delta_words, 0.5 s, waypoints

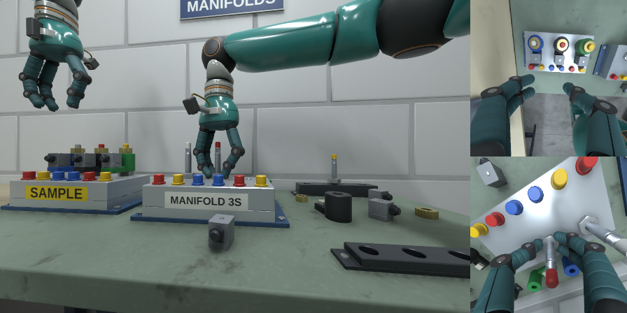R -35 30 323, -1 100 0, -85 -1 53, 17, tips 0 -17 144, 12 15 146, -12 20 146. L -357 -113 318, 1 100 0, 99 -1 -10, 44, tips 0 32 146, 12 -30 147, -12 -30 147. Base. Head 6 0. Camera 104, 0 0 100, 100 0 0

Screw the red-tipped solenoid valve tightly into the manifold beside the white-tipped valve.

R right 1 up 1 away 2 cw 33 close 15t500524488i500481492m500479492 L up 1 away 1 open 1t500500500i500500500m500500500 B500500500 E500500
